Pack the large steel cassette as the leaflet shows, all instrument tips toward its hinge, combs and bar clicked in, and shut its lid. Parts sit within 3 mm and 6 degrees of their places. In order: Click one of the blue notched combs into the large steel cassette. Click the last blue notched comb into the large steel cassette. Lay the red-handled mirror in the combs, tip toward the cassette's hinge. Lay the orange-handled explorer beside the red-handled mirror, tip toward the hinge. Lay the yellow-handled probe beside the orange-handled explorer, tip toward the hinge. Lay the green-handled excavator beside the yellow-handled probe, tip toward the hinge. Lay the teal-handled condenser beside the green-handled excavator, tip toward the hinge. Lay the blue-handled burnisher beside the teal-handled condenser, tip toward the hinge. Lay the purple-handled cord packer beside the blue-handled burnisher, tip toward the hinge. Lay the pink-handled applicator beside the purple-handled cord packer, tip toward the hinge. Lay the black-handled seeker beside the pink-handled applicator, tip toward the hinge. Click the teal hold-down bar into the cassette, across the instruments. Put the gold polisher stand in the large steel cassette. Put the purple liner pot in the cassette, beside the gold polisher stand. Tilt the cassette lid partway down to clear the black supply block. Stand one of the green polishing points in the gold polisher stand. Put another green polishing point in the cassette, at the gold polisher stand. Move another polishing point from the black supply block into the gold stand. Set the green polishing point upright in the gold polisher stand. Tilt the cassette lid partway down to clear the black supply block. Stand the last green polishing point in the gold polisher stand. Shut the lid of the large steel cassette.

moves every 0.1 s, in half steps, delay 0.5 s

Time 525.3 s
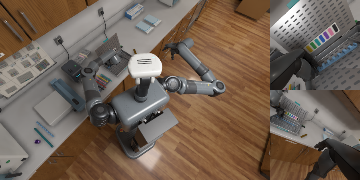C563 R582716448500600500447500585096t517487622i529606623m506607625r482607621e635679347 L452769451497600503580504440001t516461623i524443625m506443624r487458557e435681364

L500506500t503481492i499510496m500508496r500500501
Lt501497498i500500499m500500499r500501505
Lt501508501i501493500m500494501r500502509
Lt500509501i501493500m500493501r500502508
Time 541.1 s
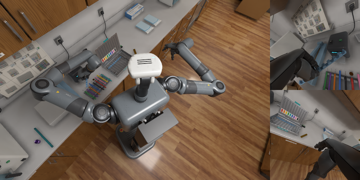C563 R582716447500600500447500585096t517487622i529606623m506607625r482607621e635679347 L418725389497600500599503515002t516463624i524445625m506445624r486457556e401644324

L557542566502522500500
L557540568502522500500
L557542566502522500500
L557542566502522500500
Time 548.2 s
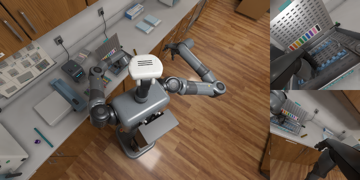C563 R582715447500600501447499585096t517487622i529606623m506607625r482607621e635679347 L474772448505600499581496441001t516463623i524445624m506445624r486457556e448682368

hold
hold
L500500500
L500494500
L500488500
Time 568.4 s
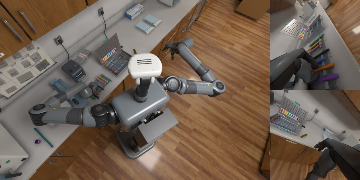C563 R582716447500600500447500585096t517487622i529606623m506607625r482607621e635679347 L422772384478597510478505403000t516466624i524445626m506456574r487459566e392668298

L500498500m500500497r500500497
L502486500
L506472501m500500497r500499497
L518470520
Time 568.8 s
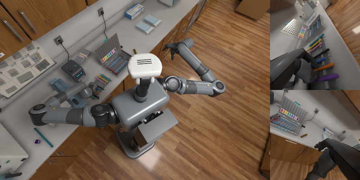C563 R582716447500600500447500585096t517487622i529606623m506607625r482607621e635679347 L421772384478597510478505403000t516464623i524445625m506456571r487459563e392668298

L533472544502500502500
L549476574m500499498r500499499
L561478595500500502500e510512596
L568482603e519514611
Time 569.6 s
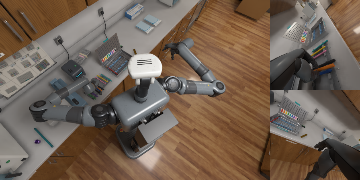C563 R582715447500600500447500585096t517487622i529606623m506607625r482607621e635679347 L428765393477597510478505403000t516465623i524445625m506456565r487458558e392667305

L568504601502506498500
L559512588500506498500
L548518574500506498500
L527522547502504498500
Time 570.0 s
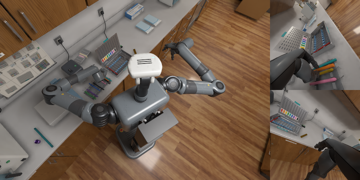C563 R582716448500600500447500585096t517487622i529606623m506607625r482607621e635679347 L443762415476597510477504403000t516465623i524445625m506455564r486458557e398671329

L509522523
L496514507502502498500
hold
hold
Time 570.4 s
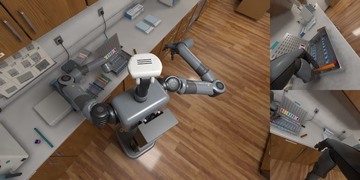C563 R582716448500600500447500585096t517487622i529606623m506607625r482607621e635679347 L458763436478597510473504404000t516465623i524445625m506455564r486458557e411676347

L500500500502500500500
hold
hold
hold
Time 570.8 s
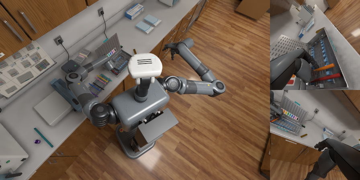C563 R582716448500600500447500585096t517487622i529606623m506607625r482607621e635679347 L462767443479597511471505404000t516465623i524445625m506455564r486458557e417680352

L500506498500494500500
L502512498500490502500
L502516498
L500516500t502494499i499507498
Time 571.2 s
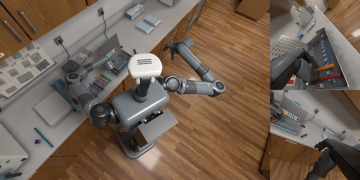C563 R582716448500600500447500585096t517487622i529606623m506607625r482607621e635679347 L462767443479597512471506404000t516465623i524445625m506455564r486458557e416680352

L500510500t501498499i500502499
Lt500501500i500499500
Lt500501500i500499500
L500500500t500502500i500498500
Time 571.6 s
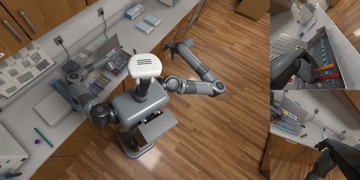C563 R582715447500600500447500585096t517487622i529606623m506607625r482607621e635679347 L462769443478597511475505403000t516465623i524445625m506455564r486458557e417681353

Lt500502500i500498500
Lt500503500i500497500
hold
hold
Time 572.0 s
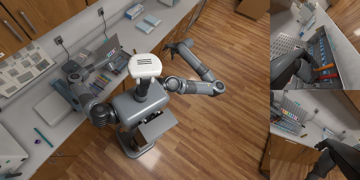C563 R582716448500600500447500585096t517487622i529606623m506607625r482607621e635679347 L462771443478597511475505403000t516466623i524444625m506455564r486458557e418682353

Lt500502500
hold
Lt500502500
Lt500503500
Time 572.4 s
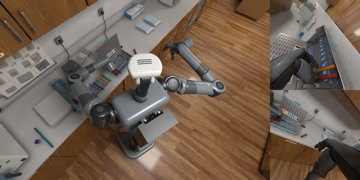C563 R582716448500600500447500585096t517487622i529606623m506607625r482607621e635679347 L462771443478597511475505403004t516468623i525441625m506455564r486458557e418682353

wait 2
L500484498
L501466496500498500500t501501501m500501511r500502510
L504446491502488500500t501498501
L509438479502476500500
L506444473500460500500m500500503
L503458468500446500500
L499470469500440500500
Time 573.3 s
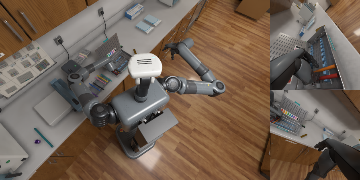C563 R582716448500600500447500585096t517487622i529606623m506607625r482607621e635679347 L462770443477597511475505403006t516470623i525440625m506455564r486458557e418681353

L496480471500440500500
L493486474500440500500
L491490476500438500500
L491492476500438498500
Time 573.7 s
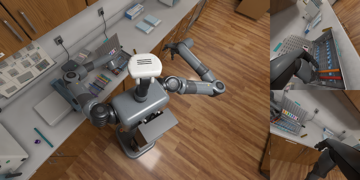C563 R582716447500600500447500585096t517487622i529606623m506607625r482607621e635679347 L463758439476597508493506400004t517468624i525440625m506456574r487460567e416675352

L489494475500440498500
L487496477500440498500
L486498479502440498500e520524511
L484498478502438498500e520522511
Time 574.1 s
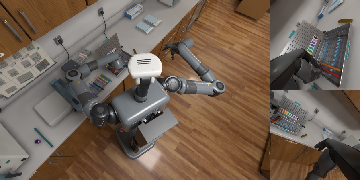C563 R582716448500600500447500585096t517487622i529606623m506607625r482607621e635679347 L462753433476597498536507407004t517468624i525440625m506456575r487460567e419674355

L484500478502440498500e523498515
L483500482502442498500e523476517
L481498484504440501500e525470518
L479500481504440501500e521476515
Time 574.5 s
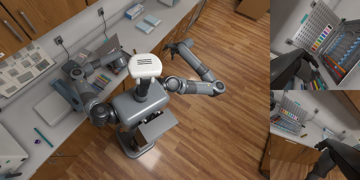C563 R582716448500600500447500585096t517487622i529606623m506607625r482607621e635679347 L460751427481598489573506432004t517468624i525440625m506456575r487460567e424677358

L479502483504442499500e518476512
L479504483504442499500e516478510
L479502485506440499500e513478507
L477504485506440501500e507494504
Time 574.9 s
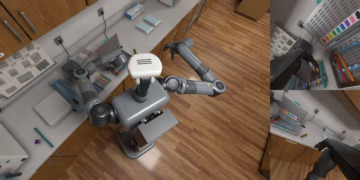C563 R582716448500600500447500585096t517487622i529606623m506607625r482607621e635679347 L456751423489598484596506472004t517468624i525440625m506456575r487460567e428677361

L474508486505442503500e505504503
L474508486505442503500e497512497
L476510489505442503500e493522494
L473514490505440503500e493528494
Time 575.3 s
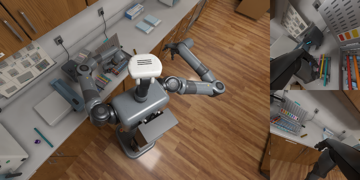C563 R582716448500600500447500585096t517487622i529606623m506607625r482607621e635679347 L452752419496599485598506517004t517468624i525440625m506456575r487460567e432672364

L473518492507442506500
L475524493507444506500
L474530496505444507500
L475538501503450507500
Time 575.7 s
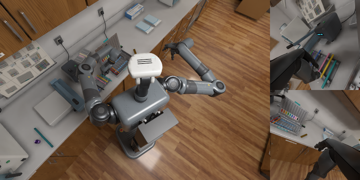C563 R582716448500600500447500585096t517487622i529606623m506607625r482607621e635679347 L447753416500599489581506558004t517468624i525440625m506456575r487460567e433671364

L483544504503462505500
L489540506503478505500
L494530507502492502500
L499516504
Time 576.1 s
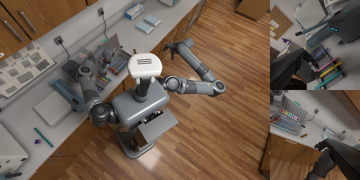C563 R582716448500600500447500585096t517487622i529606623m506607625r482607621e635679347 L442757414500600494548505588004t517468624i525440625m506456575r487460567e431678363

hold
hold
hold
hold
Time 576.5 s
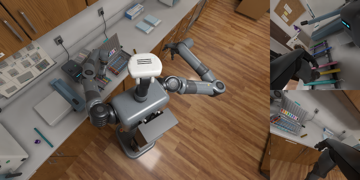C563 R582716448500600500447500585096t517487622i529606623m506607625r482607621e635679347 L437766415498600495520505598004t517468624i525440625m506456575r487460567e436686363

L500508500500498500500
L500514500
L500518498
L500516498
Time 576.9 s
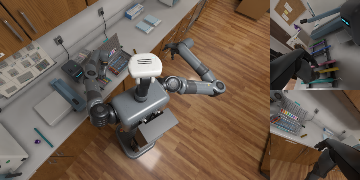C563 R582716448500600500447500585096t517487622i529606623m506607625r482607621e635679347 L437768415497600496519505598004t517468624i525440625m506456575r487460567e438688364

L498514500
L500512500
hold
L500502500
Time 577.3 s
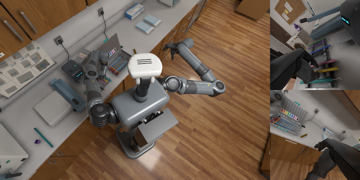C563 R582716448500600500447500585096t517487622i529606623m506607625r482607621e635679347 L437769415498600496518505598004t517468624i525440625m506456575r487460567e439689364

Lt500498500i500505499
Lt500495500i500507499
hold
Lt500499500i500501500
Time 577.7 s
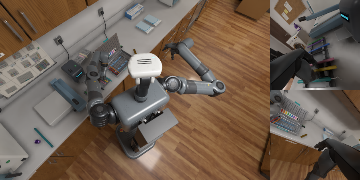C563 R582716448500600500447500585096t517487622i529606623m506607625r482607621e635679347 L437772415498600496518505598003t517468624i525440625m506456575r487460567e441691364

Lt500496498i499505498m500500499r500500499
Lt501492497i500508496m500500497r500500497
hold
Li499508497m500500497r500500497
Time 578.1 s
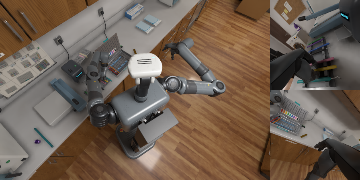C563 R582716448500600500447500585096t517487622i529606623m506607625r482607621e635679347 L437773415498600496518505598000t517466624i524443625m506456575r487460567e441691364

Lm500500497r500500497
Lm500500497r500500497
Lm500500497r500500497
L500498500
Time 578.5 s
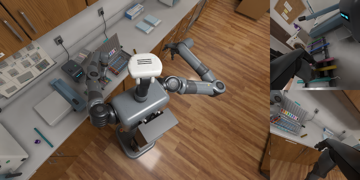C563 R582716447500600500447500585096t517487622i529606623m506607625r482607621e635679347 L437773415497600496518505598000t517465623i524444625m506456574r487460566e441691364

L500484500m500500497r500500497
L502468502502504500500
L505460507504520499500
L509458514505538497500m500500497r500499498
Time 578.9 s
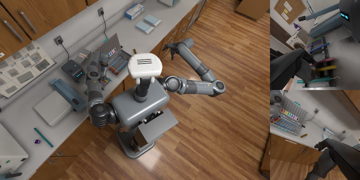C563 R582716448500600500447500585096t517487622i529606623m506607625r482607621e635679347 L437773415497600496518505598000t517465623i524444625m506456570r487459562e441691364

L512462519505552495500
L514470521506556493500
L513476523505556495500m500499499r500498499
L513480523505558495500
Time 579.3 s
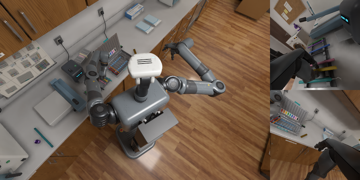C563 R582716448500600500447500585096t517487622i529606623m506607625r482607621e635679347 L437769416497600496520504598000t516465623i524445625m506456566r487459559e439689364

L515482524503558495500
L515484524501558494500
L515486524501558496500
L515488524501558496500
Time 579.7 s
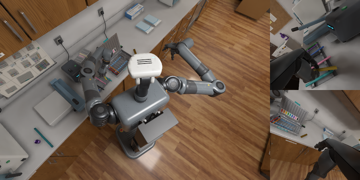C563 R582716448500600500447500585096t517487622i529606623m506607625r482607621e635679347 L440762420501600501552499585000t516465623i524445625m506456564r487459557e434679364

L517488524501558496500
L517490524501558496500
L517492524500558498500
L518492522500558498500
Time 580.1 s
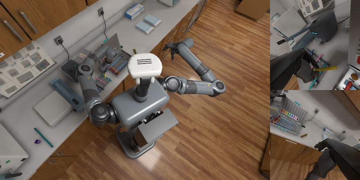C563 R582716447500600500447500585096t517487622i529606623m506607625r482607621e635679347 L443758425506600502584494554000t516465623i524445625m506455563r486457556e432672364

L520492523500558498500
L520494523502558500500
L520496523502558500500
L520496523502558500500t503492498
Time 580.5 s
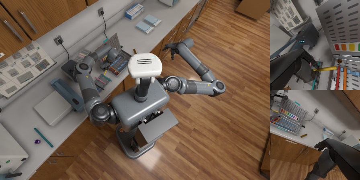C563 R582716448500600500447500585096t517487622i529606623m506607625r482607621e635679347 L447755430509600499599491513000t516465623i524445625m506455563r486457556e431667363

L520498523502558500500
L520500521502558500500
L520500521502558500500
L520502521504558501500
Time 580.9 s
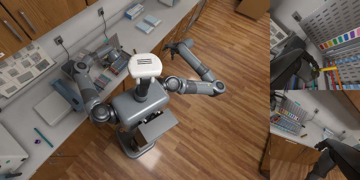C563 R582716448500600500447500585096t517487622i529606623m506607625r482607621e635679347 L451754435508600495595491470000t516465623i524445625m506455563r486457556e429664362

L521504519506558499500
L519508518506558499500
L519510518506558499500
L519514516508558500500
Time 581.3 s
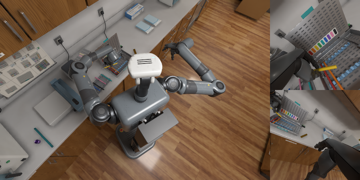C563 R582716448500600500447500585096t517487622i529606623m506607625r482607621e635679347 L456753440505600493573492432000t517465623i524444625m506455563r486457556e427662360

L517520514509558498500
L516528512509556496500
L511538506509548496500
L504546501507536495500
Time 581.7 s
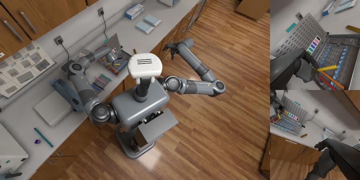C563 R582716448500600500447500585096t517487622i529606623m506607625r482607621e635679347 L460754445501600495536495407000t517465623i524444625m506455563r486457556e423663358

L498542498505522497500
L495530495
L497514497502502498500
L498506498
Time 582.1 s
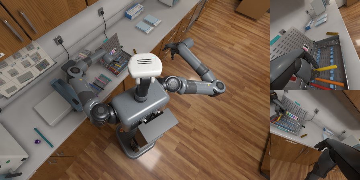C563 R582716448500600500447500585096t517487622i529606623m506607625r482607621e635679347 L464759448501600500493500400000t517465623i524444625m506455563r486457556e420671356

hold
hold
hold
L500508500
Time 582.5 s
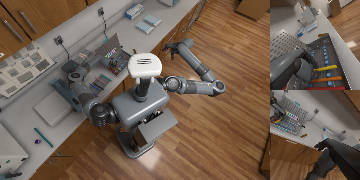C563 R582716448500600500447500585096t517487622i529606623m506607625r482607621e635679347 L464767448503600503475504403000t517465623i524444625m506455563r486457556e418681354

L500514498
L500518498
L500516500t501494499i499506498
Lt501498499i500502499
Lt500501500i500499500
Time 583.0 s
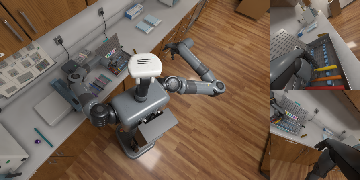C563 R582716448500600500447500585096t517487622i529606623m506607625r482607621e635679347 L464768448503600504474504403000t517465623i524444625m506455563r486457556e418682353

L500500500t500502500i500499500
Lt500502500i500498500
Lt500503500i500498500
Lt500503500
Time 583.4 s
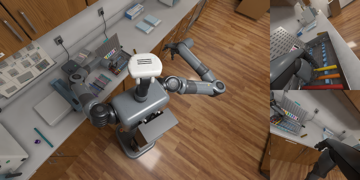C563 R582716448500600500447500585096t517487622i529606623m506607625r482607621e635679347 L464771448503600504475504403000t517465624i524444625m506455563r486457556e419684353

Lt500504500
hold
Lt500504501
Lt500504501
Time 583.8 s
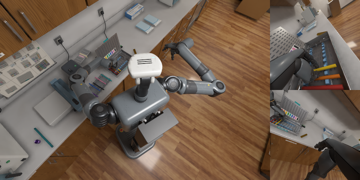C563 R582716448500600500447500585096t517487622i529606623m506607625r482607621e635679347 L464771448503600504474504403001t517466623i524442625m506455563r486457556e419684353

Lt500504501
hold
Lt500505501
Rm500493500r500499500
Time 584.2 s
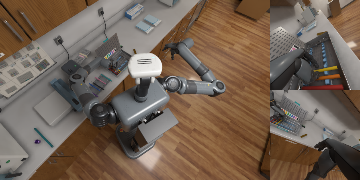C563 R582716448500600500447500585096t517487622i529606623m506607625r482607621e635679347 L465771448503600504474504403003t517467623i525441625m506455563r486457556e419684353

Rm500467495r502480501
Rm500445474r504448488
Ri500499500m500448458r505437458 Lt499505502
Rm500471461r503457448 Lt499506502
Rr501485460
Rm500497491
Rm500499494r500500495
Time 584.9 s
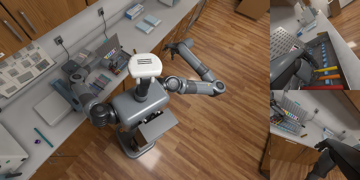C563 R582716448500600500447500585096t517487622i529606623m506596624r482602622e635679347 L465771448503600504474504403003t518467623i525441625m506455563r486457556e419684353

Rr500500498 L498500498
L498486498t499507501
L497470495500498500500
L486458479502492498500t499505500
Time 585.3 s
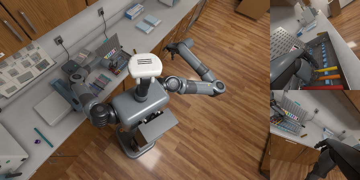C563 R582716448500600500447500585071t517487622i529605624m506545581r487540572e635679347 L465771448503600504474504403003t517467624i525441625m506455563r486457556e419684353

L472452459503484495500t500497499i500499500m500501504r500501503
L456444437506476493500t500495499m500502507r500503506
L446438421506470493500i500499500m500502508r500502507
L437438413506468493500i500499500m500500506r500502506
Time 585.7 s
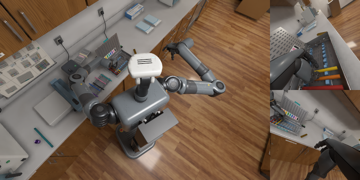C563 R582716448500600500447500585071t517487622i529605624m506544575r487540567e635679347 L465770448503600504474504403005t517469624i525441625m506455563r486457556e419683353

L435440414505468495500m500499505r500500505
L435440414503466495500r500500503
L435440414503466497500r500500502
L432440416502468498500m500500501
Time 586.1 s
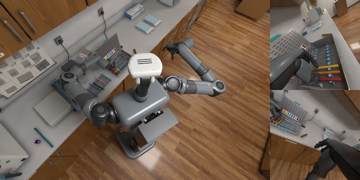C563 R582716448500600500447500585071t517487622i529605624m506544575r487540567e635679347 L459760440505600507485508401007t517471624i525440625m506456567r487458559e411671347

L432440418500468498500
L432442418498468500500
L430440417498468500500
L429442419498470500500
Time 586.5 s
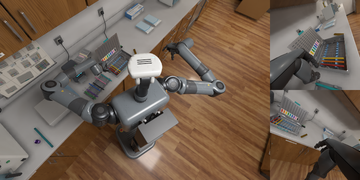C563 R582716447500600500447500585071t517487622i529605624m506544575r487540567e635679347 L445747422507599514510513401005t517469623i525439625m506456574r487460566e398661326

L429442421496470501500
L427442421494470501500
L425440420494468499500
L427442423492470498500
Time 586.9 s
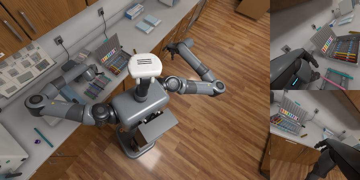C563 R582716447500600500447500585071t517487622i529605624m506544575r487540567e635679347 L430734404504598517534514407005t517469623i525439625m506456575r487460567e394653303

L424442424490470500500
L422442426488470499500
L423446428488470497500
L432452436489474496500e529508459
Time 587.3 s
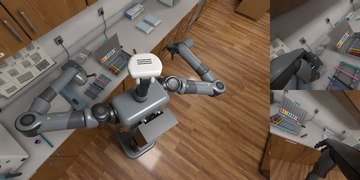C563 R582716447500600500447500585071t517487622i529605624m506544575r487540567e635679347 L414721386500599516554513417005t517469623i525439625m506456575r487460567e398648278

L442462445489478496500e518512473
L459476462490484498500e508504490
L476490480492490498500
L490500492494494499500
